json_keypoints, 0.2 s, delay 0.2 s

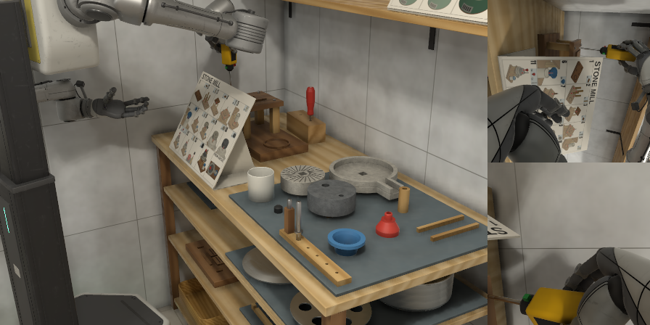R 692 36 1127, 70 8 -71, -14 99 -3, 36, tips 14 23 134, 24 74 135, 7 75 135, -12 74 131. L 295 62 1035, 20 -85 49, -84 11 53, 104, tips 9 10 133, 25 -112 135, 6 -113 135, -11 -113 131. Base. Camera -583 -1577 1520, 59 72 -37, 76 -65 -3
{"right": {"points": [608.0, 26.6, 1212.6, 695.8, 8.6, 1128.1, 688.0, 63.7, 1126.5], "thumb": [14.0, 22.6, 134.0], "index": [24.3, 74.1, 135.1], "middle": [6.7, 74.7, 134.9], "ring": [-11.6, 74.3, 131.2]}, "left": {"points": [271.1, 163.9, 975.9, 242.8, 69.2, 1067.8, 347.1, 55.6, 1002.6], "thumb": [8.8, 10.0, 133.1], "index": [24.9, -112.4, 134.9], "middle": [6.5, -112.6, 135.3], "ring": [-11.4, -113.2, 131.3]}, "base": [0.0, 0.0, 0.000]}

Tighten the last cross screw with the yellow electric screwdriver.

{"right": {"points": [665.1, 33.8, 1237.4, 747.3, 5.7, 1152.1, 749.7, 46.6, 1150.8], "thumb": [20.8, 69.6, 114.2], "index": [22.2, 49.1, 126.1], "middle": [6.1, 62.4, 131.1], "ring": [-11.1, 68.4, 130.2]}, "left": {"points": [271.1, 164.1, 975.5, 242.9, 69.3, 1067.5, 347.1, 55.7, 1002.3], "thumb": [8.8, 9.9, 133.1], "index": [24.9, -112.5, 134.8]}}
